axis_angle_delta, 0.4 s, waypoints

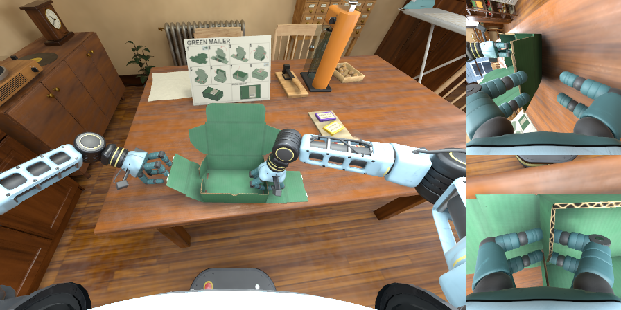R 419 -107 9, 0 14 -99, 0 99 14, 0, tips 19 -7 108, 19 8 107, -19 7 108, -19 -7 108. L 429 213 73, -2 -81 -58, 1 58 -81, 41, tips 19 29 113, 19 -28 113, -19 -28 113, -19 28 113. Base. Head 0 52. Camera 128 1 558, 62 0 -79, 0 -100 0

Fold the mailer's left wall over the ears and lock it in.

right position: -0.3 0.0 -1.4; rotation: -0.29 0.60 -0.75 0.1; thumb: 0.0 0.2 0.0; index: 0.0 -0.4 -0.2; middle: 0.0 -0.5 -0.4; ring: 0.0 0.3 -0.1
left position: 0.0 -3.9 0.8; rotation: -0.94 -0.05 -0.35 0.2; gripper: 4.1; thumb: 0.0 0.1 0.0; index: 0.0 0.0 0.0; middle: 0.0 0.0 0.1; ring: 0.0 0.1 0.0
